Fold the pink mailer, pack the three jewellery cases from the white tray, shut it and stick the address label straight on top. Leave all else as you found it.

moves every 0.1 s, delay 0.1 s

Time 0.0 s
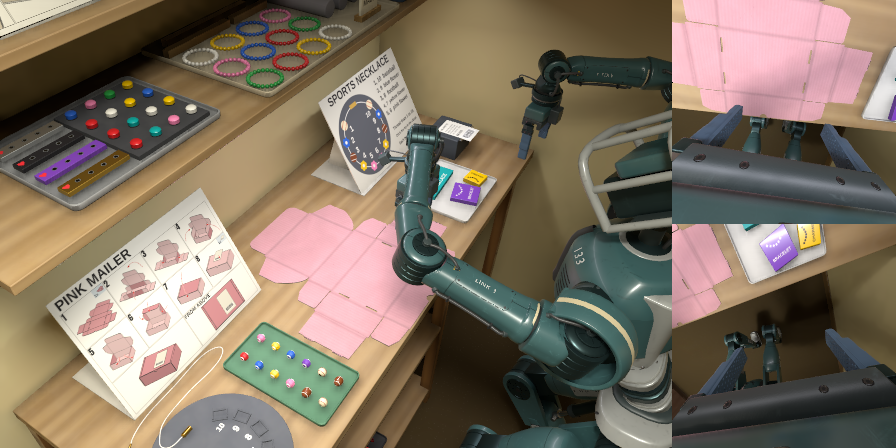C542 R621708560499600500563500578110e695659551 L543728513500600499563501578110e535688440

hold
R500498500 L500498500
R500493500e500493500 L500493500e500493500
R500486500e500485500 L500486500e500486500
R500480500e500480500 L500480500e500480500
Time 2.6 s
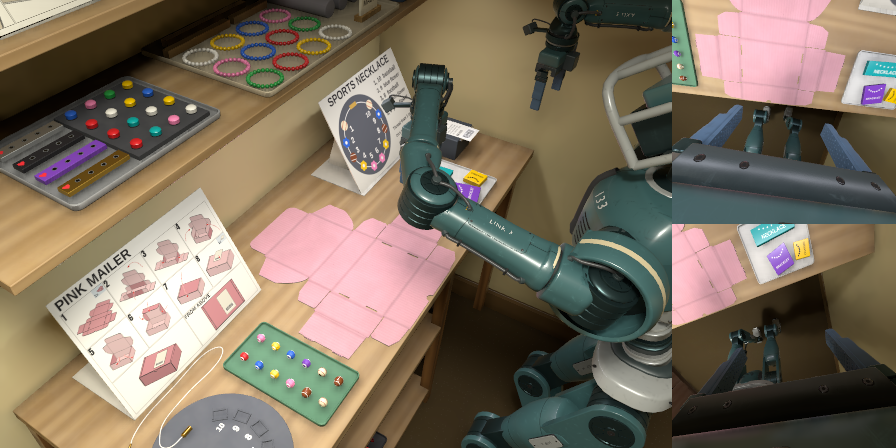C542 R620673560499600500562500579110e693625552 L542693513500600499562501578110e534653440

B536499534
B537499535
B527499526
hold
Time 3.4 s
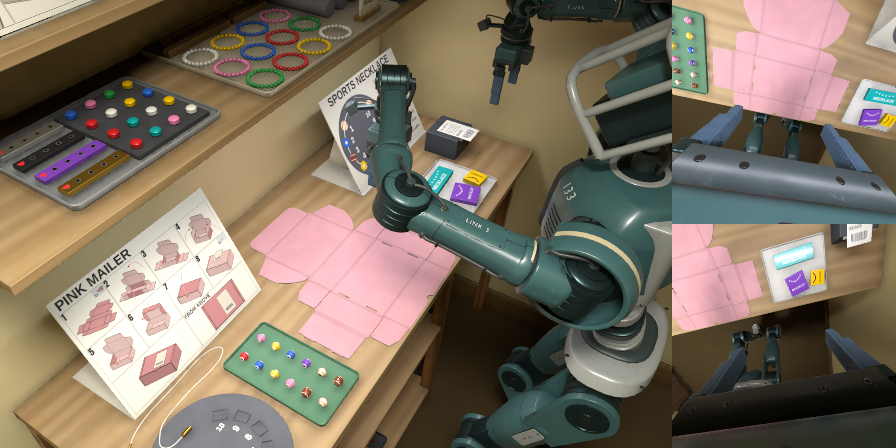C542 R597673567499600500554500584110e672625565 L525693512500600499554501584110e523653438

hold
hold
hold
L501501501501499499500
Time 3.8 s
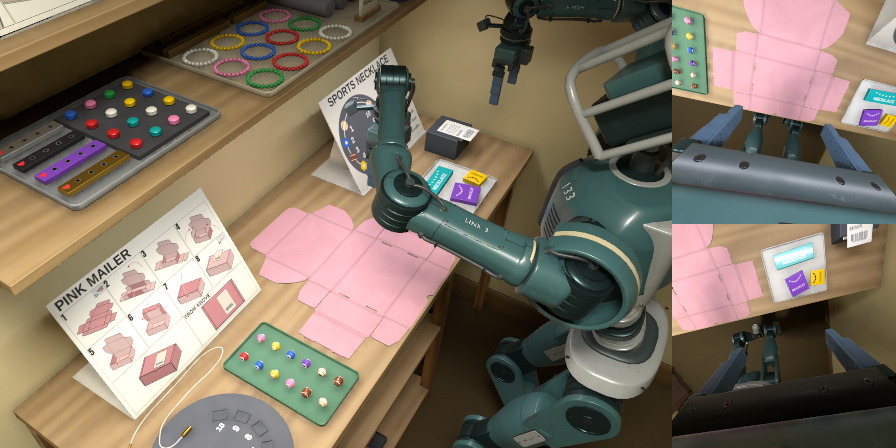C542 R597673567499600500554500584110e672625565 L524693512500600499554501584110e523653438

L504501503502498497500
L509502505503496495500e499501497
L513502507505494493500e499499497
L517502510507492490500e498500495
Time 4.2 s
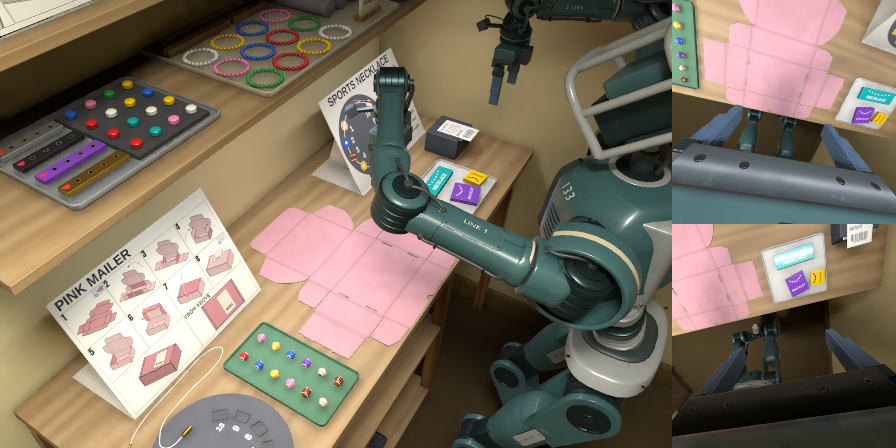C542 R597673567499600500554500584110e672625565 L528694514507600504549493587110e523654438

L521501512508490487500e497502494
L525500513508487484500e497502493
L528497515508484480500e497502492
L531493517508482477500e496504491
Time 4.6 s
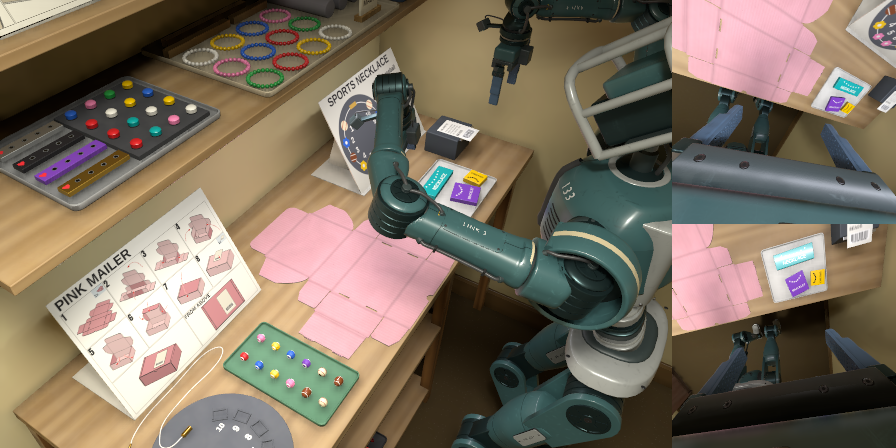C542 R597674567499600500554500584110e672625565 L538694520527594519528473592110e522655435

L532488517507479474500e495506489
L532483518506476470500e495505488
L530476520505474466500e495506486
L525471520502473462500e496504488
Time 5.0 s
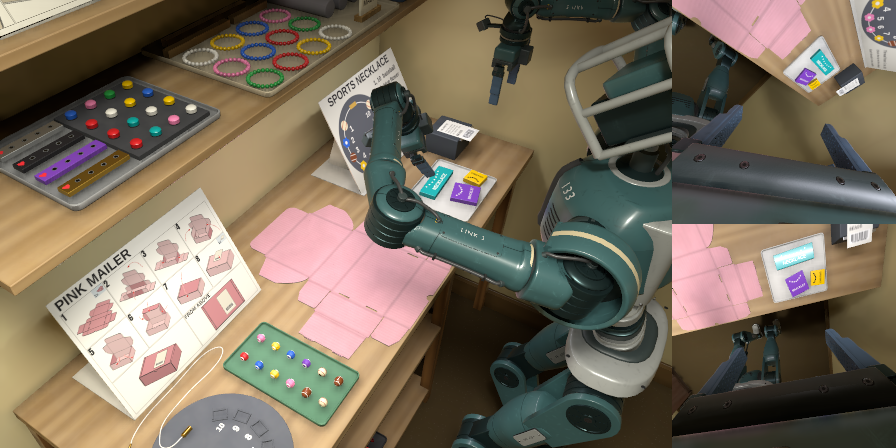C542 R597673567499600500554500584110e672625565 L552687528553574541480463591110e520656430

L518466520500471459500e496504487
L509462520497470456500e496505485
L499461518495469452500e495507484
L489461518492468448500e495509482
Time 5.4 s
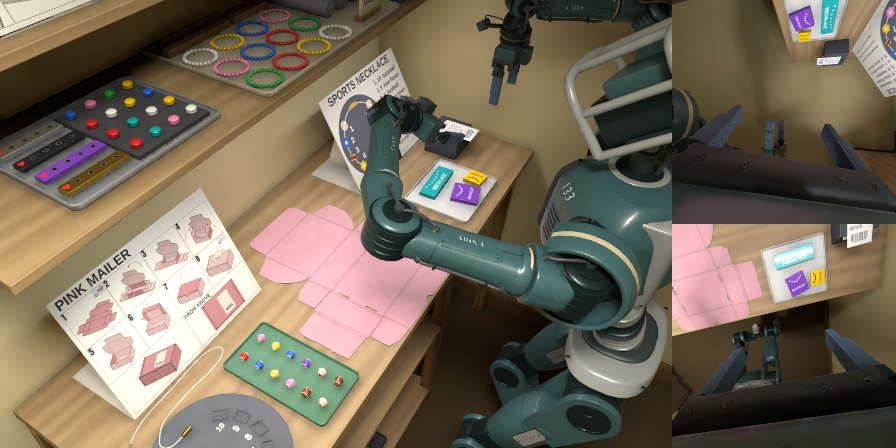C542 R597673567499600500554500584110e672625565 L556672536565536567428498570110e518658424

L477464516490469445500e496507483
L466471513489469443500e497506484
L456481510487470441500e497507482
L449493505487470439500
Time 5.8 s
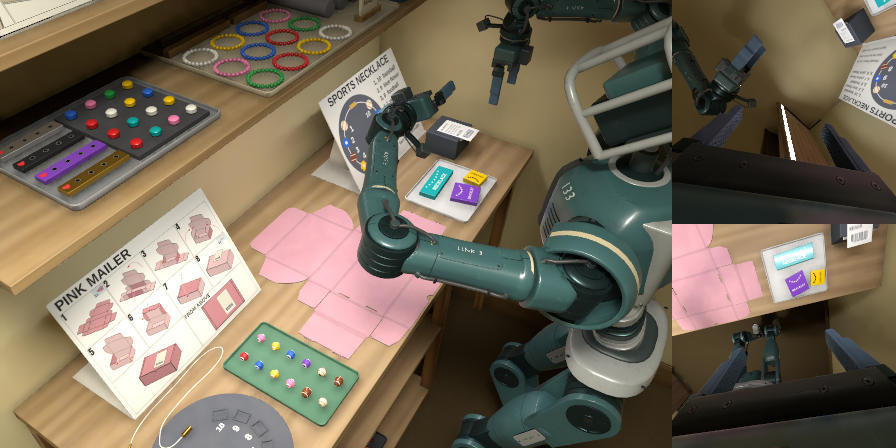C542 R597673567499600500554500584110e672625565 L543659542542503591435571528110e517661417

L445505500487470439500
L444519493486470439500
L444533486485469438500
L449545479486469441500
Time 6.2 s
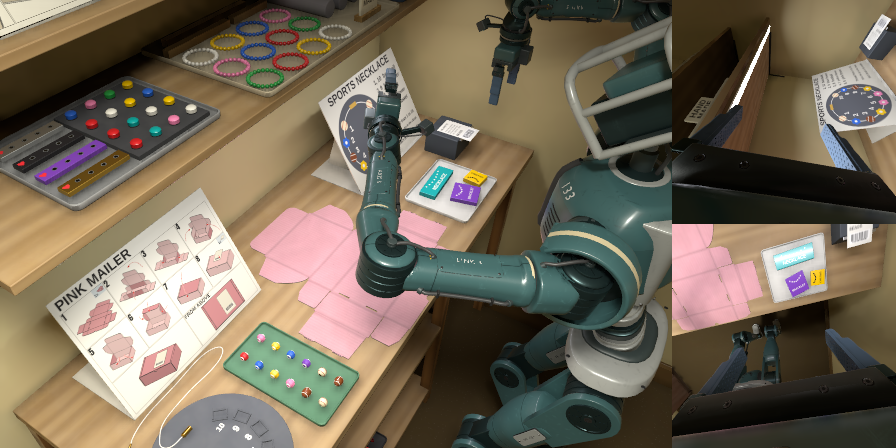C542 R597673567499600500554500584110e672625565 L519666539498505600515599495110e516663409

L457554472486468443500
L468560465486468446500e501504485
L478564458485467450500e501503484
L488563452484467454500e501504484
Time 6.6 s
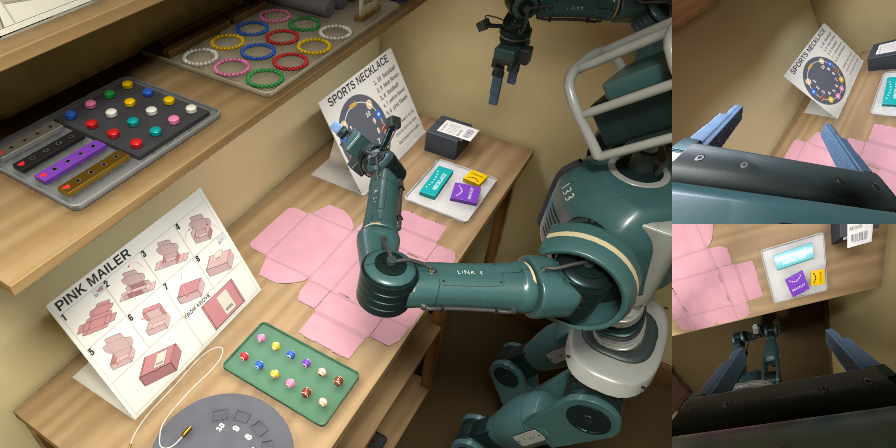C542 R597673567499600500554500584110e672625565 L505692525469540586583556504110e516667402

L498563447483467457500e501504486
L507557446483469462500e502502487
L514551444482470466500
L519544444481471470500
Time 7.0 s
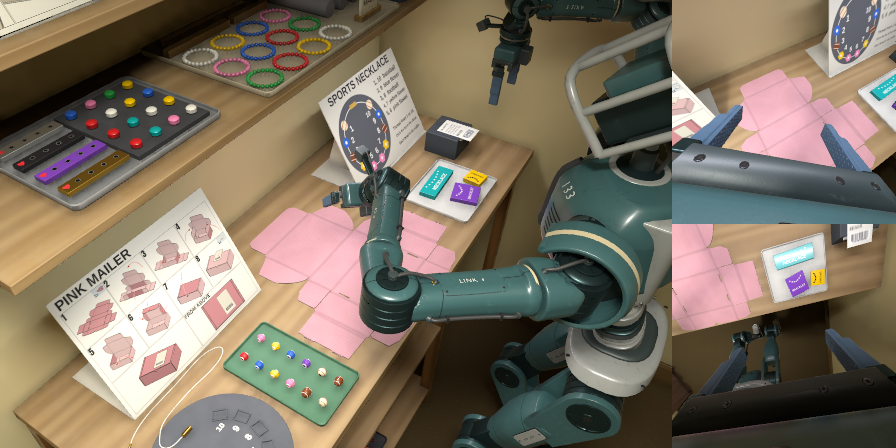C542 R597674567499600500554500584110e672625565 L507716501470577556592508539110e517668396

L522535446481473474500
L524528450482477478500
L524522455483480482500
L522516459484483485500
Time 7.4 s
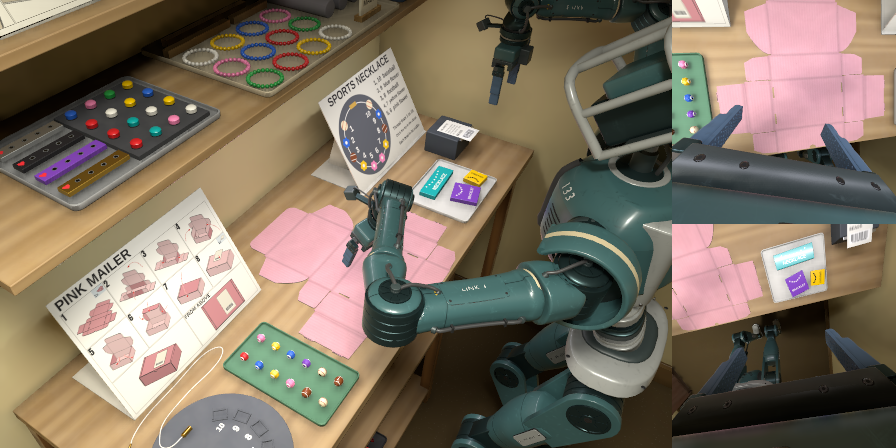C542 R597673567499600500554500584110e672625565 L517729479485596524572494570110e518670392

L520511465486486488500
L518507471488488490500
L513504477490491493500
L510503483493494495500
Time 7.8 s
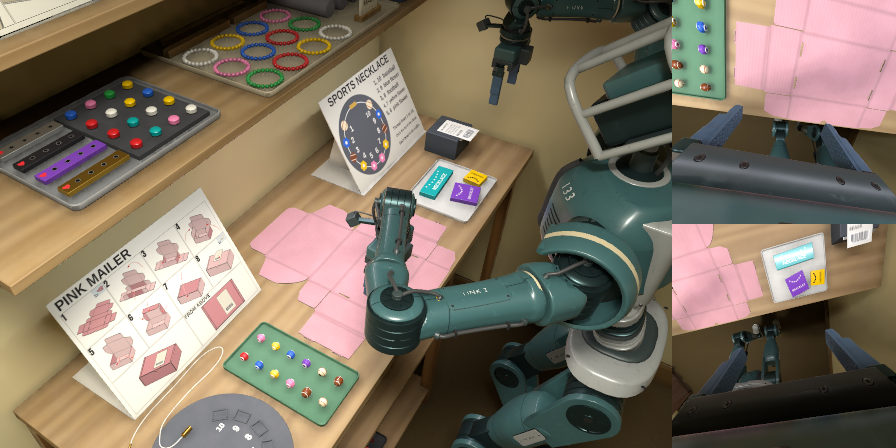C542 R597673567499600500554500584110e672625565 L524732466497600504557498582110e518670389

L506501490496496497500
L503500496
hold
hold
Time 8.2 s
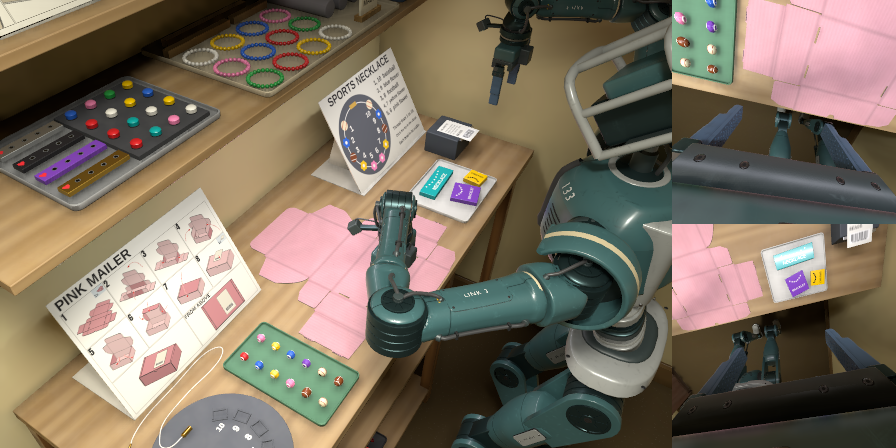C542 R597673567499600500554500584110e672625565 L526733463500600500554500584110e519670388

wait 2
R500501499499502501500
R499502498497505503500
R498502498494509505500e508503500
R498502497492512507500
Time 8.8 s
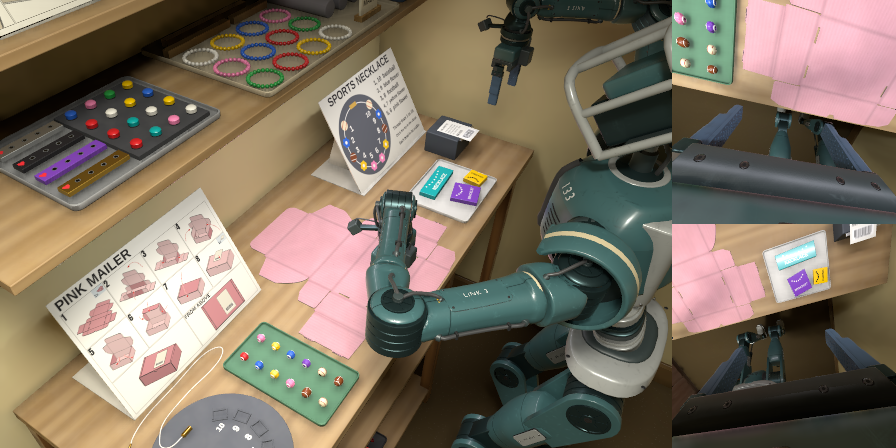C542 R596674566495600496560506580110e673626565 L526733463500600500554500584110e519670388

R497502496490515508500e514506500
R495502494487518510500e516507500
R492501493484521511500e518510501
R490499493480524512500e520514502
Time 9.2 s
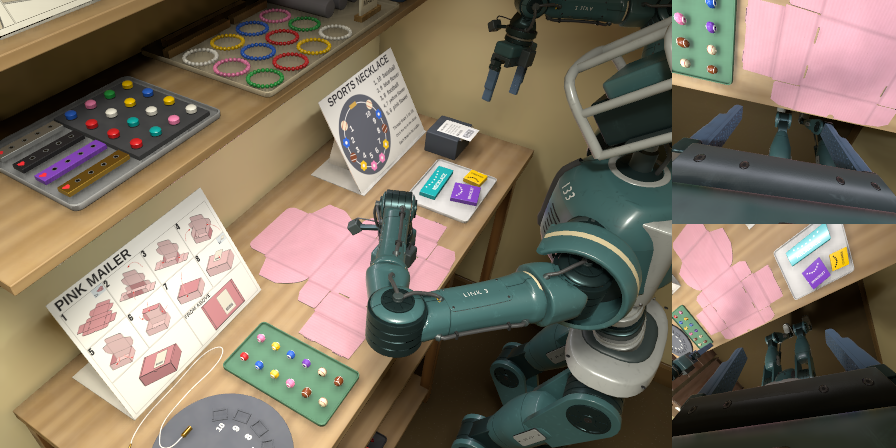C542 R594675564478596481576529558110e680629566 L526733463500600501554500584110e519670389

R488496494477527512500e521517502
R486493494473529512500e521519502
R484490495468531512500e522522502
R483487498464532511500e521525503
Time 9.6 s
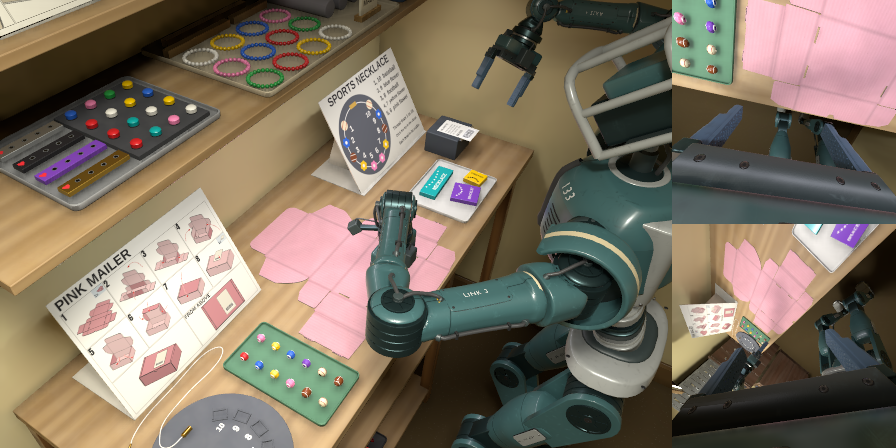C542 R588672561449577461582557505110e689637566 L526733463500600500554500584110e519670388

R481483501460532510500e519528504
R480480505455532509500e516531505
R479480509449531508500e513534506
R479481514445528506500e509535507
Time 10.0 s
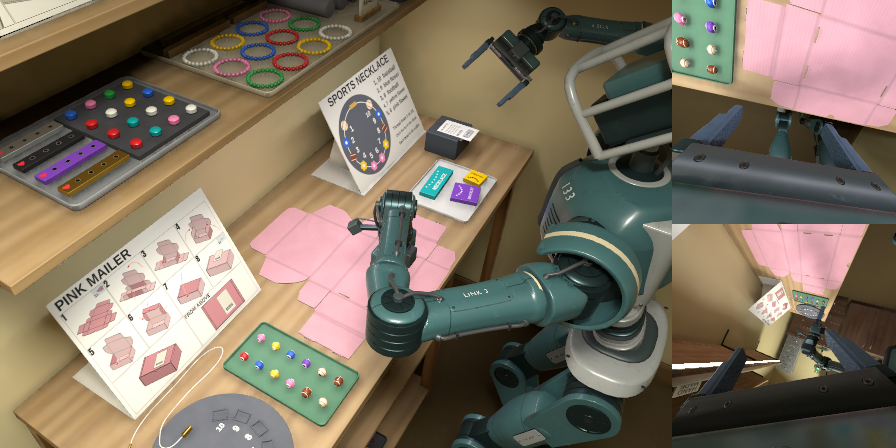C542 R580664563419537454559545433110e696650569 L526733463500600501554500584110e519670388

R479484518441526503500e504536508
R478488521437523501500e500537509
R477496520435519499500e495536510
R475506519432516496500e489534512
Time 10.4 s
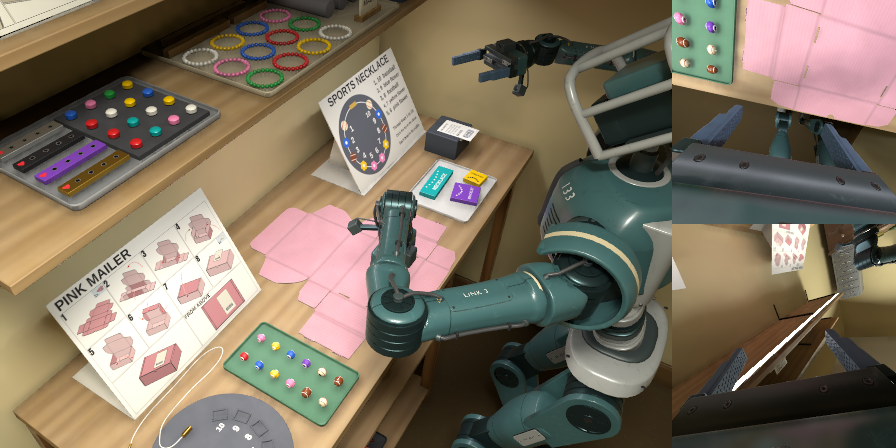C542 R570659571405497469530466411110e696666572 L526733463500600501554500584110e519670388

R473516515432512493500e484533511
R470526508432509490500
R468536499432507487500
R466543491432507483500
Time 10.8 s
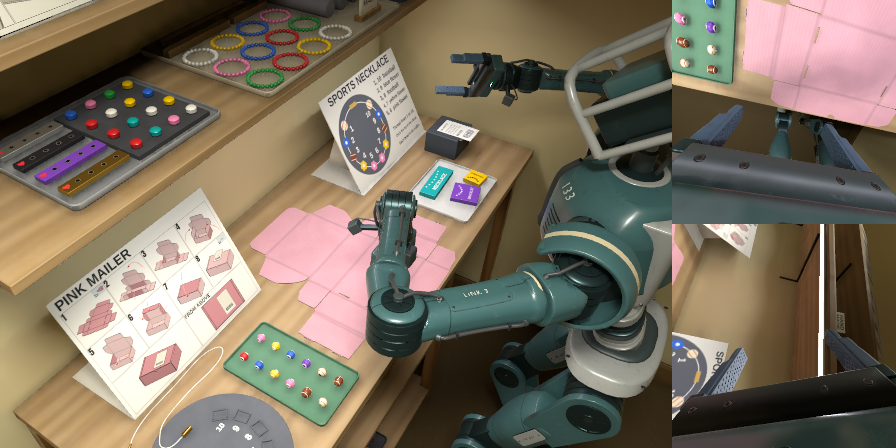C542 R557670574401491491510402482110e687679577 L526733464500600500554500584110e519670389

R468550485435508479500
R473554482439509476500
R479555480444511475500e466510508
R485554477448513473500e465504507
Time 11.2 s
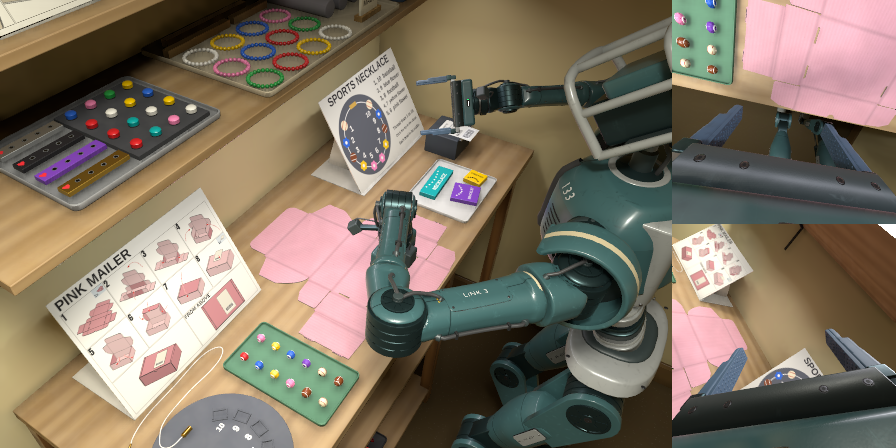C542 R545692567402521499484428568110e673684582 L526733464500600500554500584110e519670389

R492552473454515472500e466500506
R499549470460516470500e466497505
R506545469466517469500e467494504
R514541470471517469500e469491502
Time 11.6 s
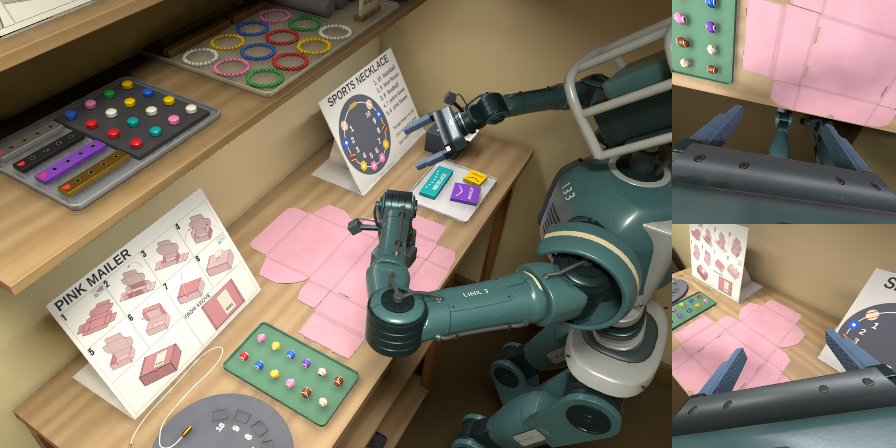C542 R544713554420560495486489598110e658683584 L526733463500600500554500584110e519670389

R520537471477518469500e470489501
R524532474482518470500e473490500
R527526478487517471500e475489499
R529520482492516473500e476487498
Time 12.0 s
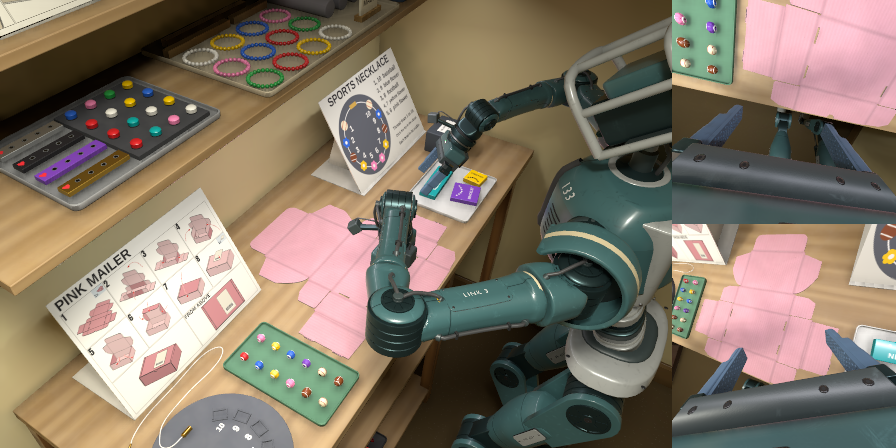C542 R553727543451587491515518597110e647679584 L526733463500600500554500584110e519670389

R529515486495515475500e479486498
R527511490498514478500e480487497
R525507493500513480500e482489497
R523504495502511483500e486490497 Le500499500
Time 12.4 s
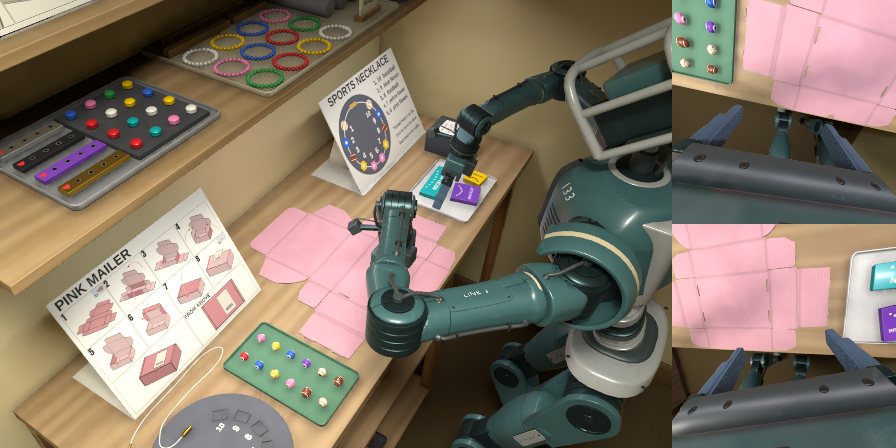C542 R565732538481598495541513590110e638674583 L526733463500600500554500584110e519670389

R520503497502509486500e489491497
R516502499502508489500e491492497
R511500500502506492500
R507499500502503495500
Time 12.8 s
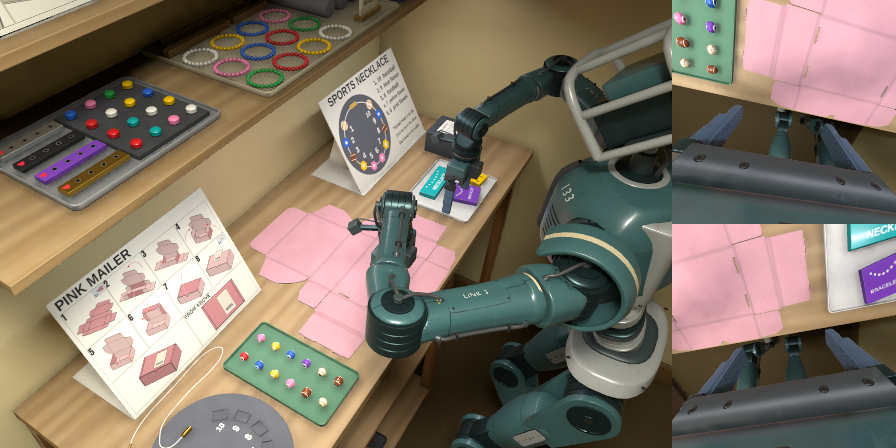C542 R572733537498600499553502585110e634670582 L526733463500600500554500584110e519671388

R504500500501501497500
hold
hold
hold
R499524500500500500460 L506525508499500500460
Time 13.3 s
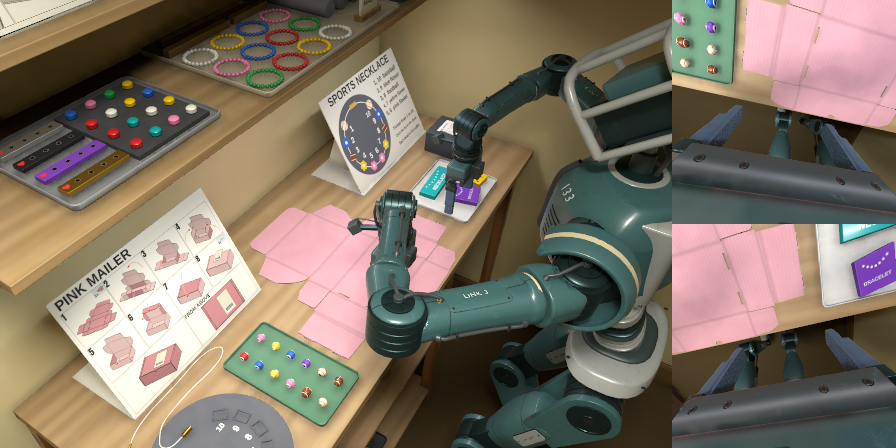C542 R573733537500600500554500584110e634670582 L526733463500600500554500584110e519671388

R499548500500500500460 L512550516499500500460
R499560501500500500460 L515561520499500500460e494525531
R499558501500500501460 L515558519500500500460e496523529
R500558500500500501460 L514560516501500500460
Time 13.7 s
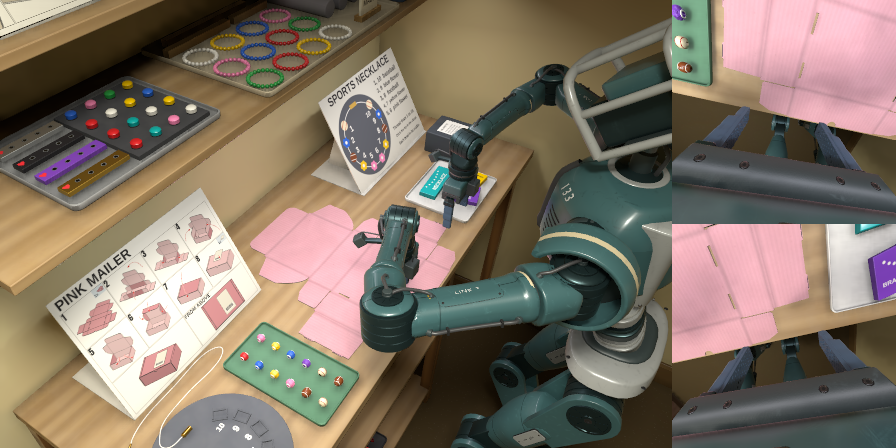C542 R573752538500600500554500584084e631680581 L531753470500600499554501584083e516680401

R500554500500500501460 L510557513501500500460
R499533501500500500460 L506534508500500500460
R500512500500500500460 L503512503500500500460
R500500500500500501460 L500500500501500500460
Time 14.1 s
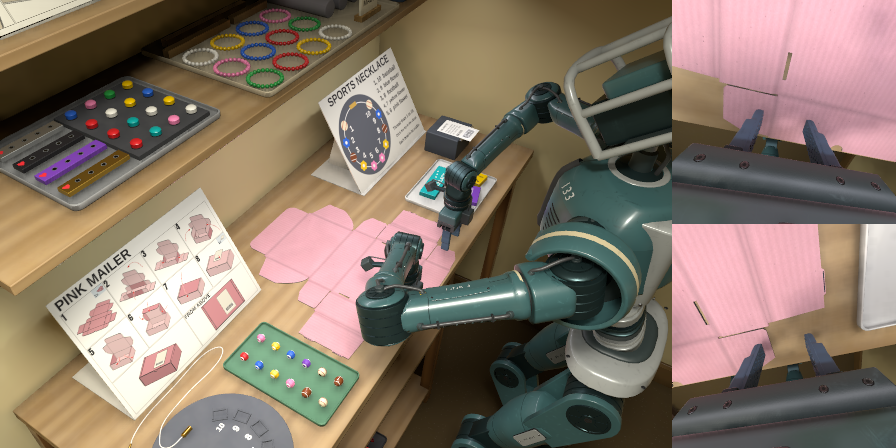C542 R572771538500600500554500584048e629688579 L535771475500600499554501584047e517689407

R501499500500500500460 L500500499501500500460
R500499501500500500466 L500500500500500500466
R499500500
R500505500 L499505500
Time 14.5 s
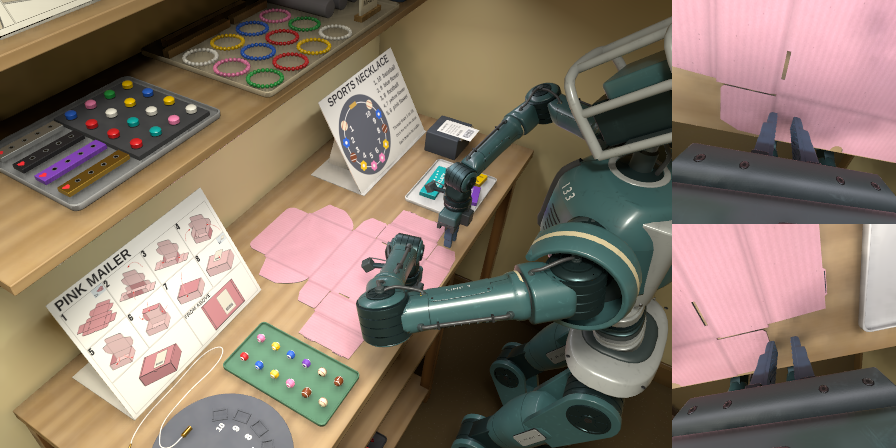C542 R573771538500600500554500584012e630688579 L535772474500600499554500584011e517689407

R500510500 L499510500
R500508500 L500508500
L500506500
R500503500
